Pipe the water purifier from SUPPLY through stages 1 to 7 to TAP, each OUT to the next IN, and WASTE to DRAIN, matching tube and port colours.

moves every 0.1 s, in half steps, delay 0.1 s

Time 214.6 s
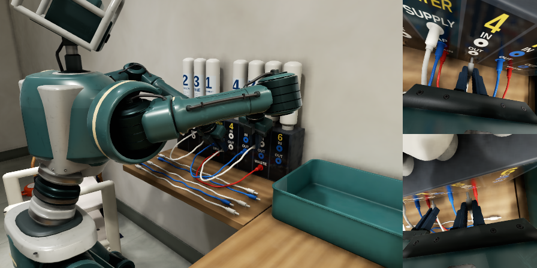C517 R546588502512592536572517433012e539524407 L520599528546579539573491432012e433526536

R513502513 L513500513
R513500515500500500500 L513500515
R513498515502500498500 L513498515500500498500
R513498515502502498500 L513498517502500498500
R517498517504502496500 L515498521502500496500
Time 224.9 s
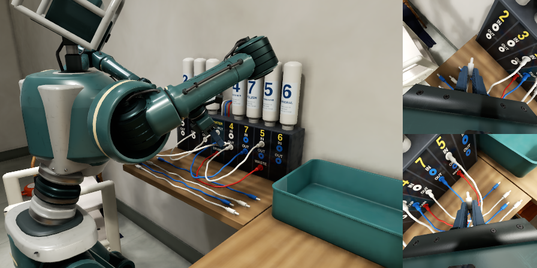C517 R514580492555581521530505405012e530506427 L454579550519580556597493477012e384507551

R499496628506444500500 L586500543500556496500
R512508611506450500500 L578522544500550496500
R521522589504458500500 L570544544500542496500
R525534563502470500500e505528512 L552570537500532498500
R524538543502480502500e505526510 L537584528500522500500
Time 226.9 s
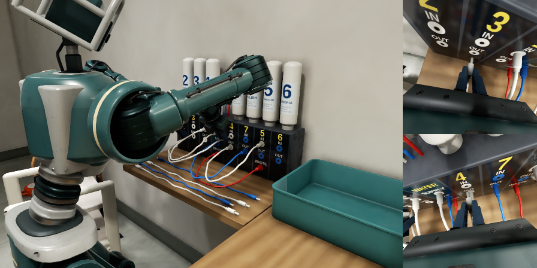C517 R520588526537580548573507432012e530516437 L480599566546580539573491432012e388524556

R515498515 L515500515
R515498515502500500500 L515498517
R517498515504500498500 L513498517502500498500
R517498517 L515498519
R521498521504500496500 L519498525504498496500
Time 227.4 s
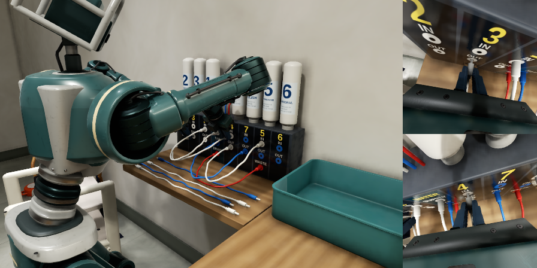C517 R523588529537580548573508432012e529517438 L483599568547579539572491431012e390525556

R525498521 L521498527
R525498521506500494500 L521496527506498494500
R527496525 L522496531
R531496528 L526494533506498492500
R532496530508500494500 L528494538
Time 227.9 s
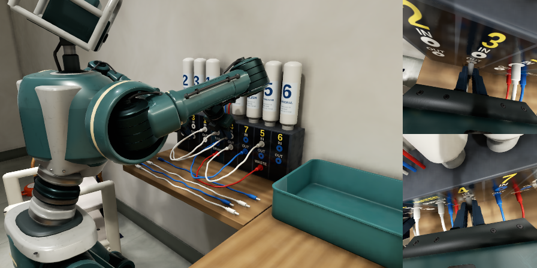C517 R524588531537580548573507432012e529518439 L484599569547579539572491432012e392526556

R536496532 L530494540508498492500
R538496532508502492500 L528496540508500492500
R535496528508502492500 L528494538
R525496521506502494500 L519496527506498494500
R513498511504500498500 L509498517504498496500
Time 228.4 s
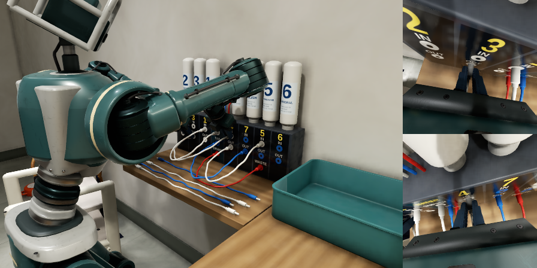C517 R525588531537579549573508432012e529519439 L485599570547579540572491431012e392526556

R504498502500500500500 L502498506502500498500
R496500496500500500500 L496500498500500500500
R494500496 L494500498
hold
R494500496498500502500 L496500498
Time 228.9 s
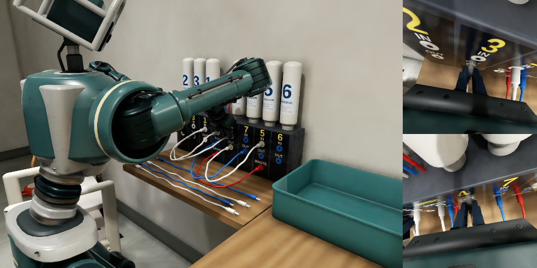C517 R525588531537579549573508432012e529518438 L485599570547579540572491432012e391525557

hold
L494500498498500502500
L494500496
hold
R498498498500500500500 L498498498500500500500
hold
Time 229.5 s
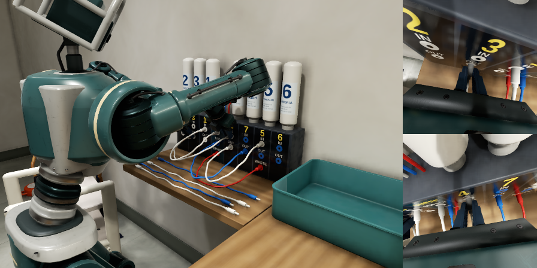C517 R525588531537579549573508432012e529518438 L485599570548579539572491431012e391526556

hold
hold
R500498500 L500498500
hold
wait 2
R500498500500500500510 L500498500500500500510
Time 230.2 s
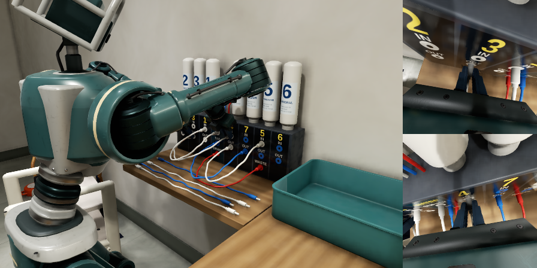C517 R525588531537579548573508432012e529518438 L485599570547579539572491431012e391526556

hold
R500500500 L500500500
hold
hold
R493490490 L490488493500498502500
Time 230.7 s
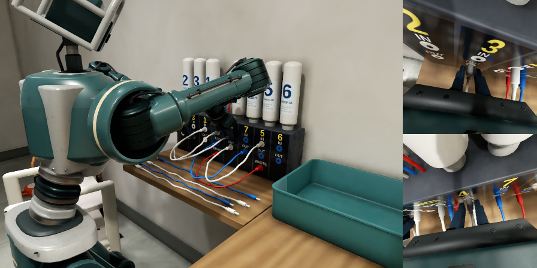C517 R525588532537579548573508432022e529518438 L485599571548579539572491431022e391526556

R481472477498504500500 L477468483500496502500
R476458461498514500500 L465438472500488500500
R477456447498524502500 L456416468500474502500
R492466431498538502500 L450416469500460504500
R508482418496550500500 L445432475500450504500
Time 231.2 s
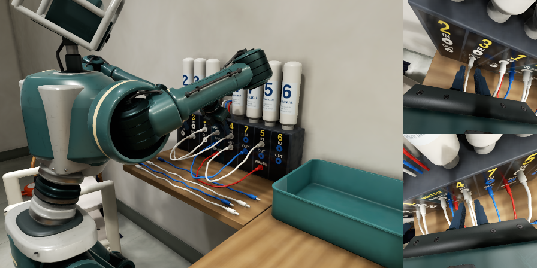C517 R520579520544580541560507421022e529511434 L476583564539579547583492445022e385517555

R523496409496556500500 L441462485500442504500e511466489
R535506400496558500500 L440488491500440504500e521474489
R544510394494560500500 L438504493500440504500
R546512392494560500500 L438508493500440504500
R546510392496560500500e512496459 L436510493500440506500
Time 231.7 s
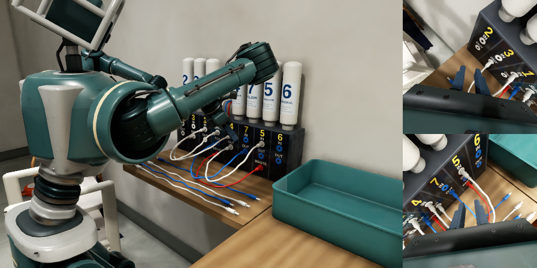C517 R528579497557581514518505402022e531509428 L462578561512580558599493489022e388512553

R544512390496560500500 L436510493500440506500
R542514394496558500500 L440514491500440504500
R537520402496556500500 L444520491500442504500
R532538422496554500500 L456538492500446504500
R523562449496550500500 L472562495500450504500
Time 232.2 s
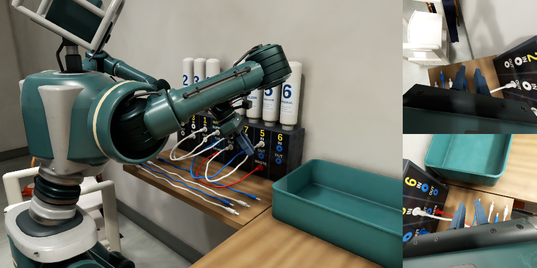C517 R539583470557580482466502406022e535510416 L446583559478581555591497541022e392513553

R513586475496544500500 L490586497500456504500
R506600494496540500500 L504600498500460502500e556554499
R502596506498532500500 L515596491500468502500
R495582510498522500500 L523582481500478500500
R491562510500512500500 L527562475500488500500
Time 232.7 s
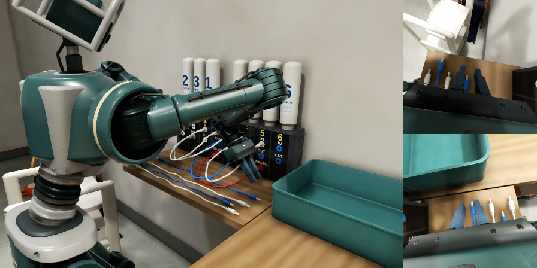C517 R541608466546579460434500425022e536526426 L447607556457580542569500572022e408528552

R491544510e495522526 L529544474
R494528508 L523526479
R496514504500500500500 L515514487
R498504502
R498500502 L502500498
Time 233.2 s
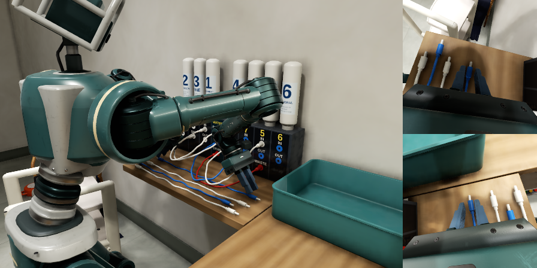C517 R540615467545579459432500427022e535529430 L452614552456580541568500573022e414533550

hold
hold
hold
R500508500 L502508500
R500516500 L502516500
R500524500 L502524500
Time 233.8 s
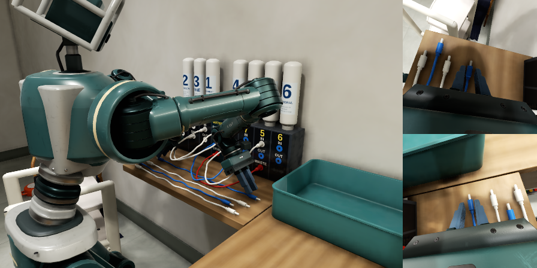C517 R540616467545579459432500427022e535530431 L452615552456580541568500573022e415534550

R500526500 L502524500
R500520500 L500518500
R500510500 L500512500
R500504500
hold
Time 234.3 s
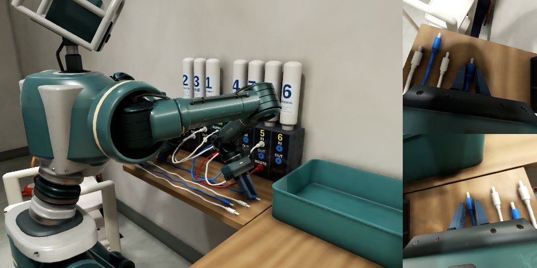C517 R540620468545579459432500427022e535533432 L452620552456580541568500573022e416537549

R500502500500502500478 L500500500500498500478
hold
L500500500500500500500
R502502500
hold
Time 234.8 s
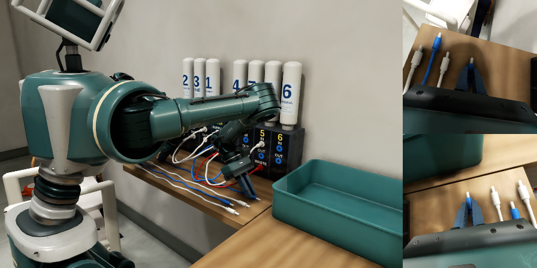C517 R539620468545579458432500427012e535533432 L452620552456580541568499574011e416537549

hold
R498480496500494500500 L498478496500504500500
R493454490502488500500 L495454490500512500500
R481432479504476500500 L487432473500524498500
R470424466504466500500 L478424457500534498500
R460428456504456500500 L475426443500544498500
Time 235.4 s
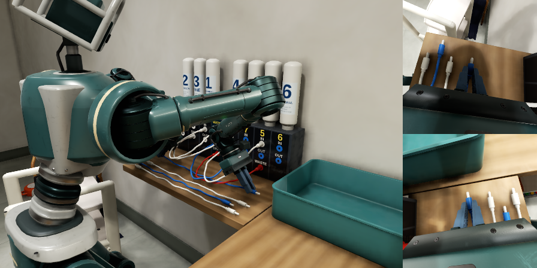C517 R537610465549580466442502419011e537524424 L450609548463580546576498565011e411528551

R458434454504448500500 L479434435500552498500
R474434471506444500500 L503434442500556498500
R492428492506444500500e503474406 L535428454500558498500
R513426515506444500500e499486402 L566426467500558498500
R529428528506444500500e493490403 L588428473500556498500
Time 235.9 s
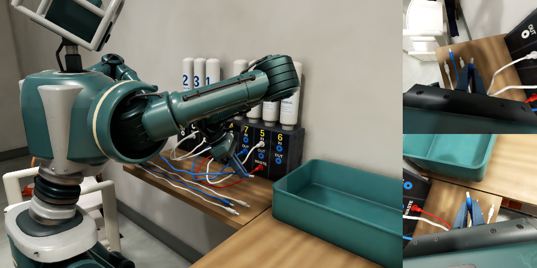C517 R530593457558581494481506402012e538515406 L450592534488581558596496526011e409517549

R538440538506446500500 L606442472498552496500
R542458542506448500500e494518426 L620460468498550496500e542478470
R546476544506452500500e499536440 L632476465500550496500
R550484545506454498500e499532450 L638484461500548496500
R548490545506456498500e496520466 L636492457500544496500
